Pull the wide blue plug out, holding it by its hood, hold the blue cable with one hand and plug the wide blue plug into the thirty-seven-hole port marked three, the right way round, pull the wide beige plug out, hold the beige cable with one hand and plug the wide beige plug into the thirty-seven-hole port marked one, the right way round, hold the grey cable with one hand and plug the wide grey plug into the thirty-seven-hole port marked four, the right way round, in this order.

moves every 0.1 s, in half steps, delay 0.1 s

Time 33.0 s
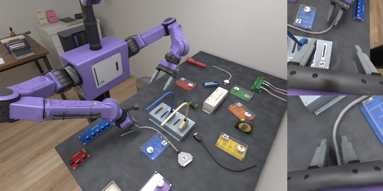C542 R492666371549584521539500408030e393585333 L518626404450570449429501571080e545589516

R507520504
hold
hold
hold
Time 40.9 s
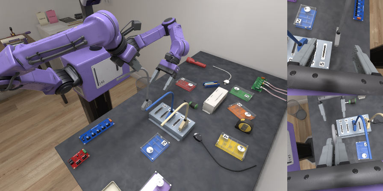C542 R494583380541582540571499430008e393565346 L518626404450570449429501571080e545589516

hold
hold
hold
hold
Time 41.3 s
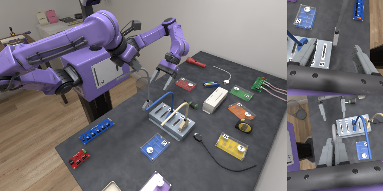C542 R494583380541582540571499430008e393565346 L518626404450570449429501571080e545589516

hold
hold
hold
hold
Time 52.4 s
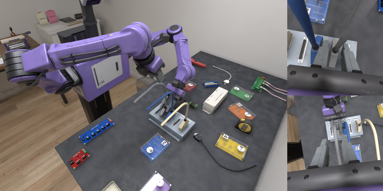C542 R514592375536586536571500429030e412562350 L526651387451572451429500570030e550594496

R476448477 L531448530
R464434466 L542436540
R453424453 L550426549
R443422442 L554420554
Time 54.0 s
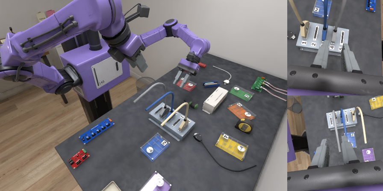C542 R497569359536586535571500429030e404560351 L543626404451572451429500570030e547590511

hold
hold
hold
hold
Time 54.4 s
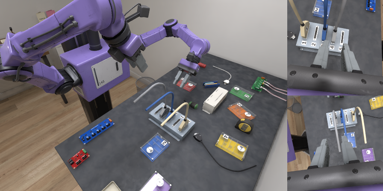C542 R497569359536586535571500429030e404560351 L543626404451572451429500570030e547590511

done
